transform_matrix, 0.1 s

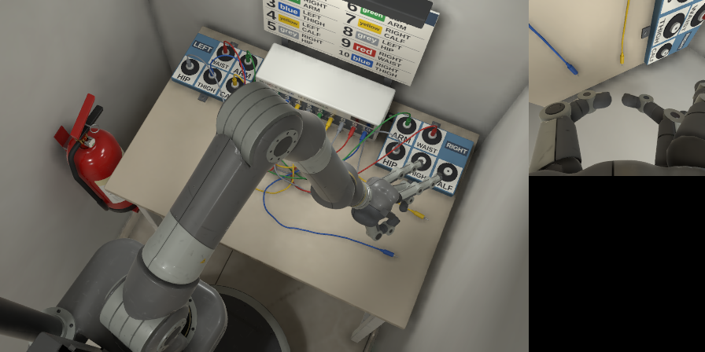R 566 -299 127, 33 -54 -77, 89 -8 44, 15, tips 0 -21 158, 30 124 157, 0 18 160, -30 121 160. Base. Camera 61 -271 1470, 29 21 -93, 52 -85 -3
matrix: 0.304 0.894 0.328 0.566 0.835 -0.085 -0.543 -0.299 -0.458 0.439 -0.773 0.127; gripper: 0.015; thumb: 0.000 -0.021 0.158; index: 0.030 0.124 0.157; middle: 0.000 0.018 0.160; ring: -0.030 0.121 0.160
base: 0.000 0.000 0.000

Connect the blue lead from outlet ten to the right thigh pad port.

matrix: 0.154 0.954 0.257 0.533 0.780 0.042 -0.624 -0.303 -0.606 0.297 -0.738 0.111; ring: -0.030 0.125 0.156
